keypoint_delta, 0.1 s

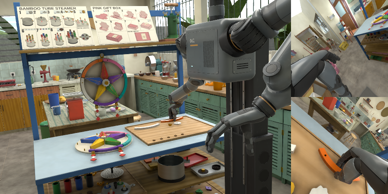R 174 536 1960, 1 100 0, -43 1 90, 14, tips 16 31 124, 25 62 125, 6 62 125, -13 41 61. L 224 298 733, -20 98 2, 97 20 -9, 96, tips 17 13 122, 29 -106 123, 6 -107 125, -18 -107 121. Base. Camera 1381, -1 18 98, 100 7 0

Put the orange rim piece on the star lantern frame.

R500496500494500513506500487t502519494i499489497m500490496r500500497 L500500500 B500500500
